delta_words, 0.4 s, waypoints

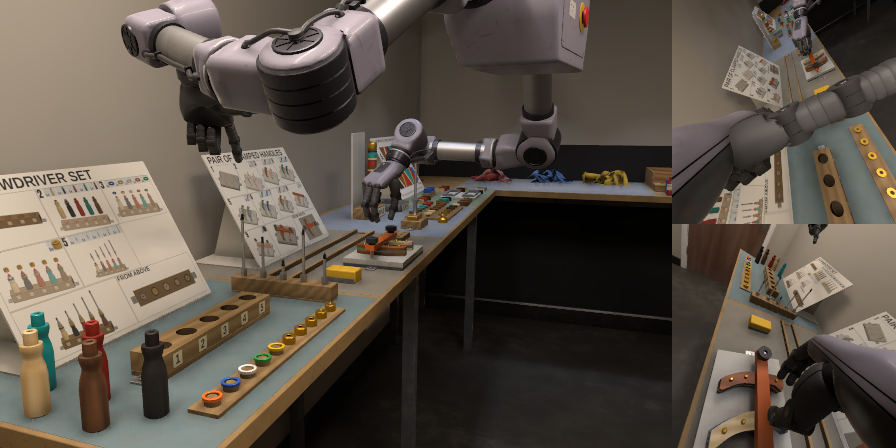R 117 237 1436, -1 100 0, -80 -1 -60, 37, tips 14 21 124, 23 73 125, 5 73 125, -11 40 66, -27 38 59. L -191 74 944, 0 99 -17, -2 -17 -99, 76, tips 122 -1 32, 30 -143 97, 5 -40 64, -11 -38 59, -27 -36 55. Base. Camera 1196, 0 18 98, 100 0 0

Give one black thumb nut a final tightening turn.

R right 20 away 46 ccw 25 open 1t500499500i500500500m500499500r500500500l500500500 L close 1t500500500i500500500m500500501r500501500l500501501
